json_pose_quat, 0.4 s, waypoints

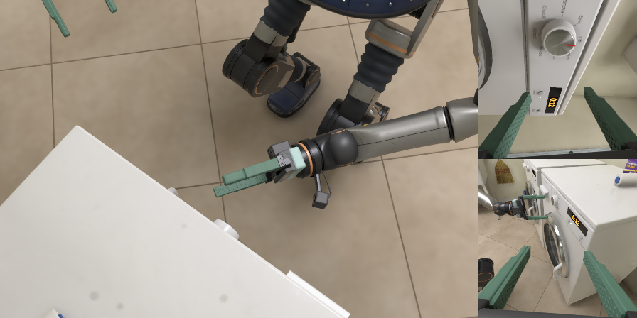R 486 -245 901, 33 82 -46, 92 -39 -5, 80. L 557 104 778, 85 -50 16, -3 25 97, 80. Camera 866 405 1878, -30 -26 -92, -60 80 -3
{"right": {"position": [0.486, -0.245, 0.901], "rotation": [0.302, -0.721, -0.461, -0.420], "gripper": 0.080}, "left": {"position": [0.557, 0.104, 0.778], "rotation": [0.696, 0.528, 0.377, 0.307], "gripper": 0.080}}

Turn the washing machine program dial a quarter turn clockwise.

{"left": {"position": [0.563, 0.131, 0.778], "rotation": [0.705, 0.380, 0.539, 0.260]}}
